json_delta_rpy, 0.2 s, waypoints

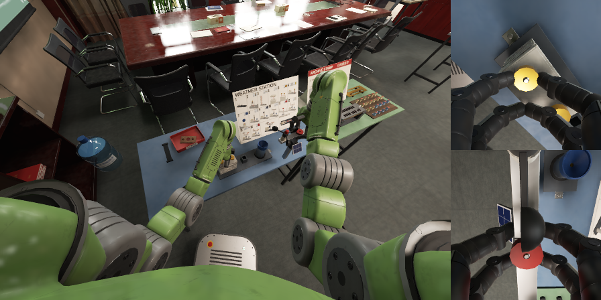R 596 -287 273, -1 0 -100, 86 51 -1, 16, tips 18 -15 145, 18 17 145, -18 17 145, -18 -16 145. L 501 51 115, 0 0 -100, 99 -16 0, 19, tips 18 17 147, 18 -18 147, -18 -6 142, -18 5 142. Base. Camera 107 6 811, 56 6 -83, 10 -99 0

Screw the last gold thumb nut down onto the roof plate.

{"right": {"position": {"x": -0.6, "y": 0.2, "z": 1.6}, "rotation": {"roll": 0.0, "pitch": -0.1, "yaw": 0.0}, "grip": 0.01, "thumb": {"thumb_x": 0.0, "thumb_y": 37.2, "thumb_z": -25.0}, "index": {"index_x": -1.0, "index_y": -52.9, "index_z": -47.0}, "middle": {"middle_x": -1.0, "middle_y": -52.0, "middle_z": -42.0}, "ring": {"ring_x": -1.0, "ring_y": 51.0, "ring_z": -45.0}}, "left": {"position": {"x": -9.4, "y": 4.2, "z": 0.9}, "rotation": {"roll": 0.0, "pitch": 0.1, "yaw": -30.8}, "grip": 0.04, "thumb": {"thumb_x": -0.2, "thumb_y": -17.6, "thumb_z": -7.3}, "index": {"index_x": 0.0, "index_y": 23.8, "index_z": -10.2}, "middle": {"middle_x": 0.0, "middle_y": 9.2, "middle_z": -4.8}, "ring": {"ring_x": 0.0, "ring_y": -10.4, "ring_z": -5.1}}, "base": {"forward": -0.1, "left": 0.0, "turn_left": 0.0}}
